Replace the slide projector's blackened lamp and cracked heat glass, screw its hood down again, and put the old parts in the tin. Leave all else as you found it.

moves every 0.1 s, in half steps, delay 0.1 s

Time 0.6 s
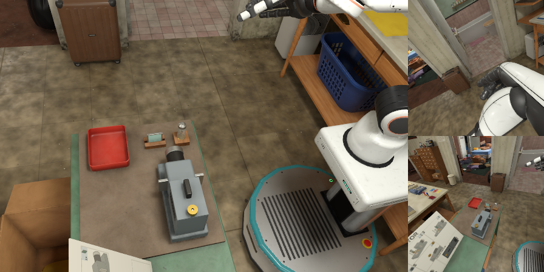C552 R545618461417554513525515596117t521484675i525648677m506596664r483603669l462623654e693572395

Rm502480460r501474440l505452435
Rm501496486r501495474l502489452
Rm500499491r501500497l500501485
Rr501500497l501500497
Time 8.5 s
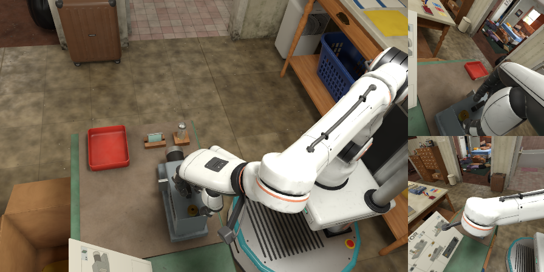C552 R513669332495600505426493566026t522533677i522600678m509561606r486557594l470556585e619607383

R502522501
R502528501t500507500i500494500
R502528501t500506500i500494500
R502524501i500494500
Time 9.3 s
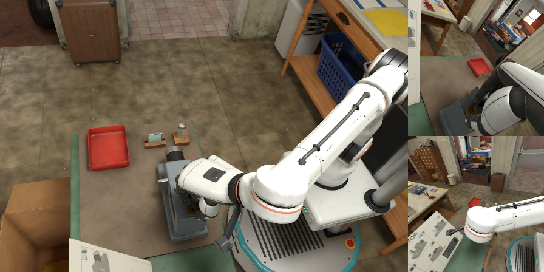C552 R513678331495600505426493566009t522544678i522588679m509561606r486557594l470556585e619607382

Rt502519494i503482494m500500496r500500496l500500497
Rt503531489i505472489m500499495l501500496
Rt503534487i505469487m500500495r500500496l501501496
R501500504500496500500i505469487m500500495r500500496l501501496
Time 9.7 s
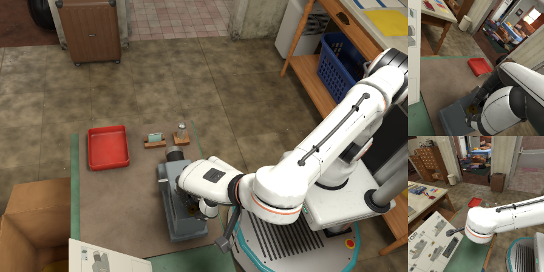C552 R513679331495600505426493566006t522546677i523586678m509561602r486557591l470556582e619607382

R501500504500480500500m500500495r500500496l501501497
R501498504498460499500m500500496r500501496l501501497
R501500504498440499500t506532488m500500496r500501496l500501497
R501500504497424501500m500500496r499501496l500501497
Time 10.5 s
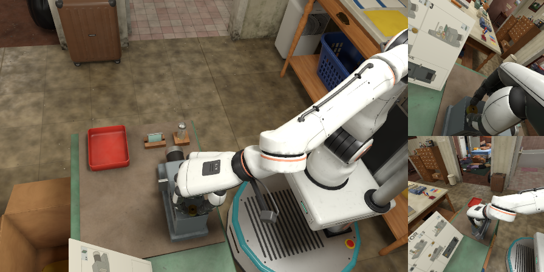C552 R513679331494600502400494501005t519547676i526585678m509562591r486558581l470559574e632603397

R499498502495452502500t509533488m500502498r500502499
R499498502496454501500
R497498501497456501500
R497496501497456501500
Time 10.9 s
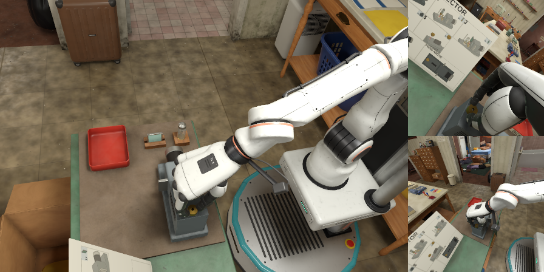C552 R513679331494600499407494463007t520547677i526585678m509564589r486560580l469559573e635603400

R497496501497456501500
R498496499496458501500
R498496499496456501500t508533487r499501499
R498496499498450499500
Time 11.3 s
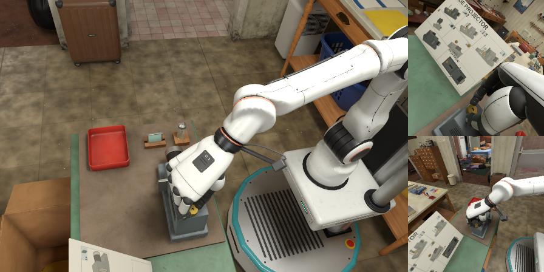C552 R513679331495600497424494435007t521546677i526585678m509564588r486560580l469559572e633603399

R499496497498448499500
R499494497496446499500
R501494498496448499500
R501494498498456499500
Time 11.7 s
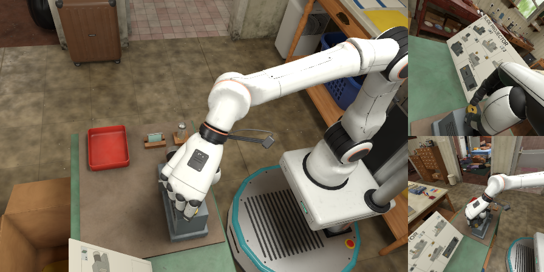C552 R513680331496600495455494411008t523546677i526585678m509564588r485561580l469560572e624604397

R501494496498472499500
hold
hold
R502498501500500500500
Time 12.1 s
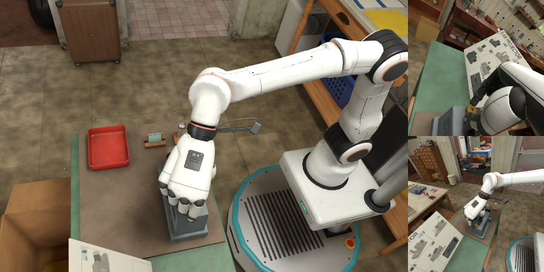C552 R513680331497600494475493403008t525545677i526584678m509564588r485561580l469560572e617606396

hold
hold
hold
R502498501500500500500
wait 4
R503496499499506497500t502517495i500485495
R503494497499510497500t500499500i500499500r501500500l499500500
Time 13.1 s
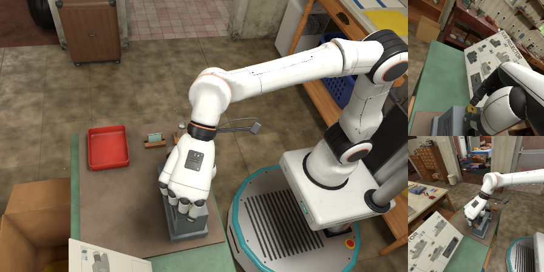C552 R513680331497600494476493403007t525546677i526585678m509564588r485561580l469560572e617606396

R503494497499510497500i500501500
R503496499498510499500t501500500i501502500
R502498501500520500500t501500500i500503500
R502498501500534500500t501500499i500503500r499500500l501500500
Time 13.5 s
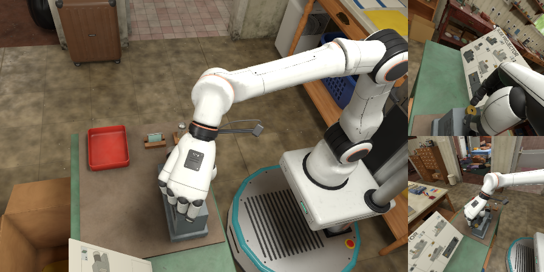C552 R513679331498600493469493405012t524542677i525586678m509564588r486561580l468559572e619605397

R504498501500544500500t500494499i499508500m500498506r499500504l501500502
R504498501500552500500t499494499i498508500m500497510r499498505l502496505
R504498501502554501500t498495500i497506500m500498511r500497510l502497508
R503498503502550501500t498499500m500500509l500499505
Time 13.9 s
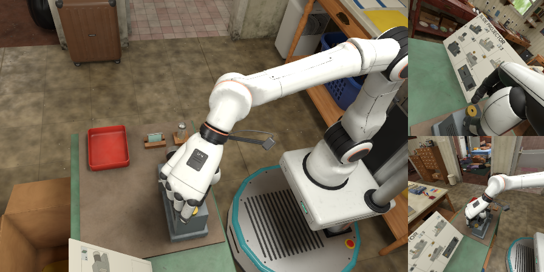C552 R513679331497600494442493419020t524537676i524594678m509562595r486560583l469558575e627603398

R503498503501546503500t498501500i498500500m500502505r500501505l500500504
R504498501501544503500m500500503r500500503
R504498501502544501500m500500502l501500502
R502500501502544501500r500499502l501500502
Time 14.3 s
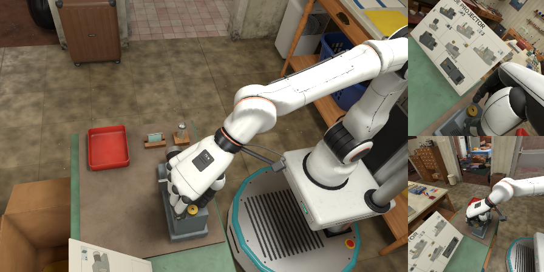C552 R513679331495600496417493445022t521536676i522596678m509562603r486558591l469556582e634603400

R502500501502544501500m500501501r500499502
R502498501502544501500l500499502
R499496502504542501500
R499498502504540501500
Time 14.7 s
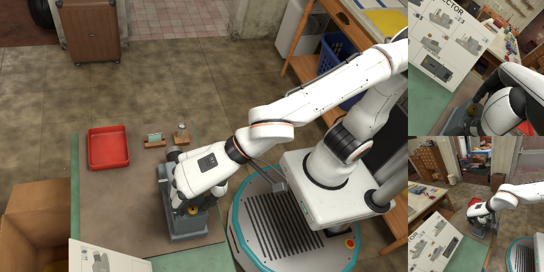C552 R513679331494600497404494474022t521536676i521596678m509562605r486557594l470556584e636603400

R499498502502528501500l501500500
hold
R499498502502502501500
hold
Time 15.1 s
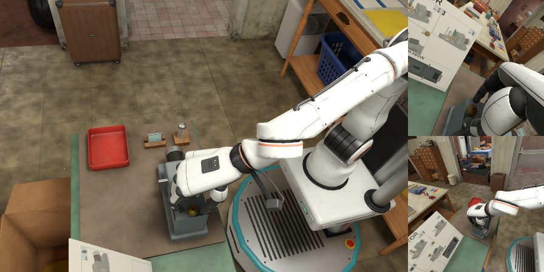C552 R513679331493600499400493494022t521536676i521596678m509562605r486557594l470555584e634603398

hold
R487496513
R468496525
R456496523
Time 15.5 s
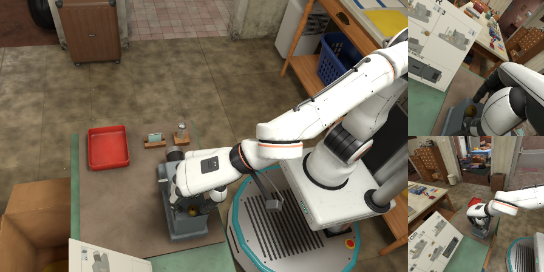C552 R512679332493600500400493494022t521536676i521596678m509562605r486557594l470555584e634603398

R454498512
R459498490t502507500
R471498469499500502500t504509500
R493498458t506507500
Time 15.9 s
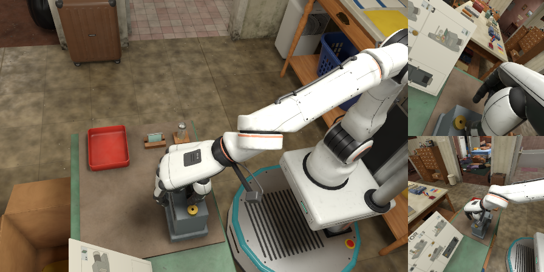C552 R503679334494600500400494494025t517533677i521596678m509562605r486557594l470555584e628604395

R519500458t508503500
R537500473t507498500
R544500494t504495501
R541500516t501492501
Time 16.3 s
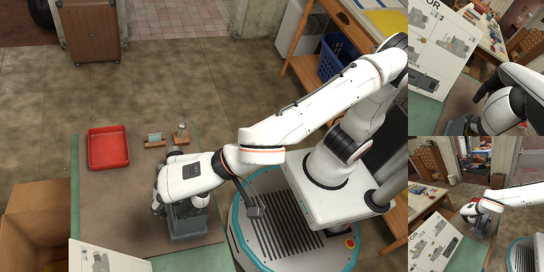C552 R504678326493600500400493494013t524545675i521596678m509562605r486557594l470555584e626604393

R529498533t497491501
R509498541t495493501
R489500543t492495501
R471500530t491500500
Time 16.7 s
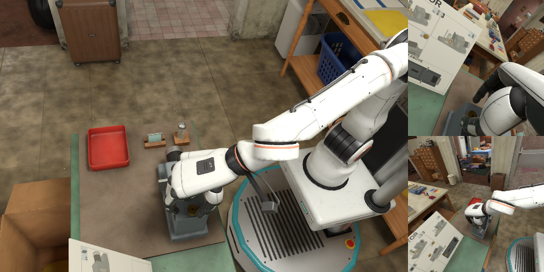C552 R510678331493600499400492494024t528534677i521596678m509562605r486557594l470555584e632603397

R459500513t493505499
R459498490t496509498
R468498470t501510498
R493498459t505510499
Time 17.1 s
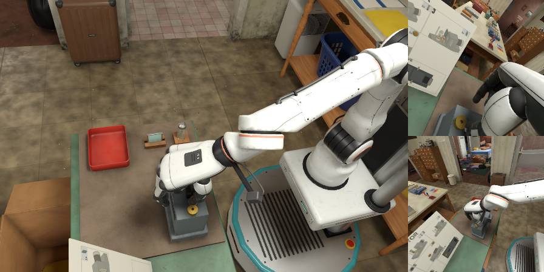C552 R503678334494600500400494494028t515530677i521596678m509562605r486557594l470555584e628604395

R518498460t508505500
R536498474t508499501
R544500494t506495502
R541500516t503490503
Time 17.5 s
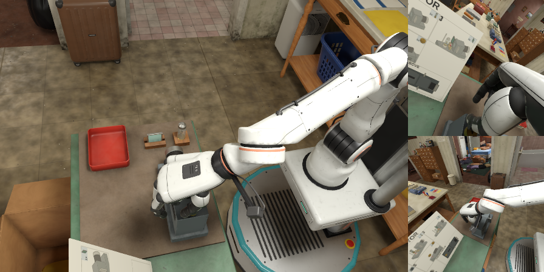C552 R504678327493600500400493494011t521547674i521596678m509562605r486557594l470555584e626604393

R531500532t498488503
R511502542t494488502
R489502543t490490501
R470500532t490497500
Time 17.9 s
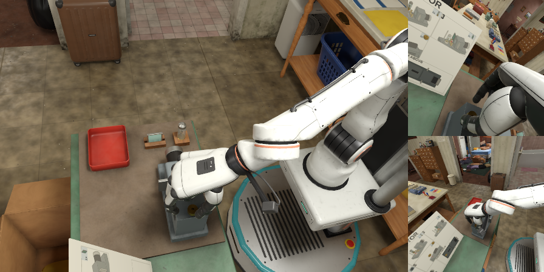C552 R510678331492600499400492494024t529534678i521596678m509562605r486557594l470555584e632603397

R459498513t493503499
R461500491t496507499
R468498470t500509498
R493498459t505510499
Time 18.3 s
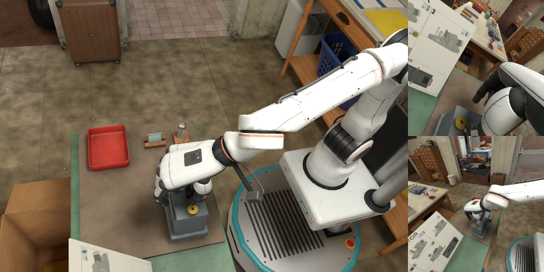C552 R503678334494600500400494494030t514528677i521596678m509562605r486557594l470555584e628604395

R517498457t509508499
R537500473t511501501
R546500495t508495502
R543500517t505490503
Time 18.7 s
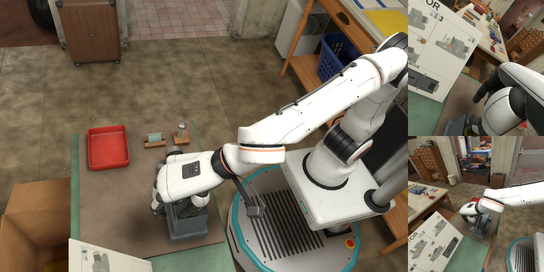C552 R504678327493600500400493493011t520547674i521596678m509562605r486557594l470555584e626604393

R531500532t499487503
R509502541t495488502
R489502543t492491501
R471500530t491498500
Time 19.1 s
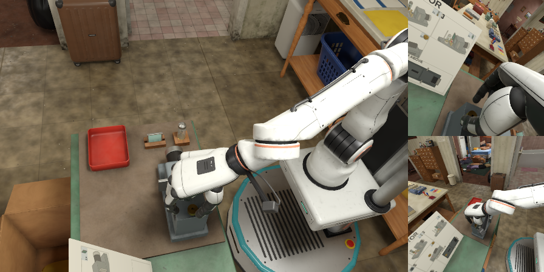C552 R510678331492600499400492494024t529534677i521596678m509562605r486557594l470555584e632603397

R459498513t493504499
R461498491t496508499
R468498470t500510499
R491498459t505511499
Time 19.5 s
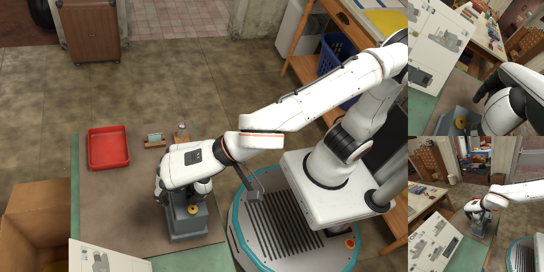C552 R503678334494600500400494494030t515528677i521596678m509562605r486557594l470555584e628604395

R517498457t509508499
R538498471t511502500
R547500493t508495501
R549502517t504490503
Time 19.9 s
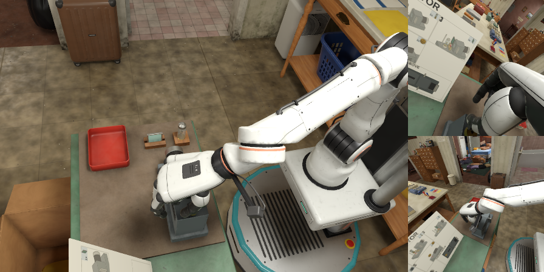C552 R504677327493600500400493493011t521547674i521596678m509562605r486557594l470555584e626604393

R548500533t499489503
R534500531t496490502
Rt495494501
Rt497500500
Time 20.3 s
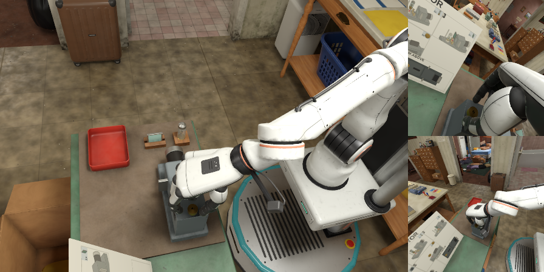C552 R513678331492600499401492494022t525536677i521596678m509562605r486557594l470555584e634603399

R499500502
Rt499505499i500497500
R501500503500496500500t499507500i500494500
R501500503500490500500t500506500i500494500
